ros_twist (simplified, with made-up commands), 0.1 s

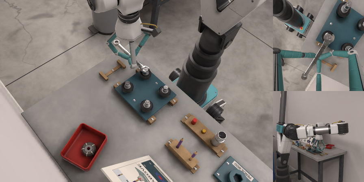R 378 -79 29, -3 5 -100, 100 5 -3, 9, tips 0 -16 167, 5 6 166, -8 6 165. Camera 720 312 705, -36 -37 -86, -77 63 6

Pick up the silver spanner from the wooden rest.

twist: {linear: {x: -0.038, y: 0.002, z: -0.001}, angular: {x: 0.01, y: 0.00, z: -0.50}}
gripper: {position: 0.000}
thumb: {thumb_x: 0.000, thumb_y: 0.000, thumb_z: 0.000}
index: {index_x: 0.000, index_y: 0.000, index_z: 0.000}
middle: {middle_x: 0.000, middle_y: 0.000, middle_z: 0.000}
